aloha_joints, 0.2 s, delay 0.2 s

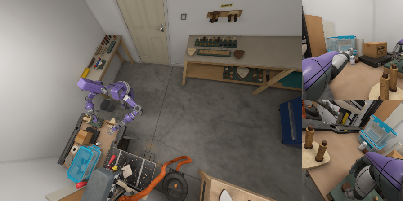R joints 60 50 -41 124 42 -76 32, 478 -151 98, 0 0 -100, 93 38 0, 41, tips 15 19 125, 24 75 125, 6 75 126, -10 40 66. L joints 59 61 -52 107 91 -17 4, 515 130 99, 11 -65 -76, -88 29 -37, 30, tips 56 -104 74, 27 -144 97, 4 -153 102, -18 -145 97. Torso joints 418. Base. Camera 472 1034 1553, -31 -30 -90, -29 93 -21
[1.021, 1.065, -0.911, 1.870, 1.590, -0.297, 0.063, 0.31, 0.056, -0.104, 0.074, 0.027, -0.144, 0.097, 0.004, -0.153, 0.102, -0.018, -0.145, 0.097, 1.052, 0.864, -0.717, 2.162, 0.737, -1.322, 0.559, 0.43, 0.015, 0.019, 0.125, 0.024, 0.075, 0.125, 0.006, 0.075, 0.126, -0.010, 0.040, 0.066, 0.418, 0.000, 0.000, 0.000]

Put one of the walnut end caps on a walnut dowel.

[1.022, 1.064, -0.913, 1.870, 1.586, -0.297, 0.067, 0.31, 0.056, -0.104, 0.074, 0.026, -0.143, 0.097, 0.004, -0.153, 0.102, -0.018, -0.145, 0.097, 1.045, 0.891, -0.715, 2.156, 0.750, -1.294, 0.550, 0.43, 0.015, 0.019, 0.125, 0.024, 0.075, 0.125, 0.006, 0.075, 0.126, -0.010, 0.040, 0.066, 0.418, 0.000, 0.000, 0.000]
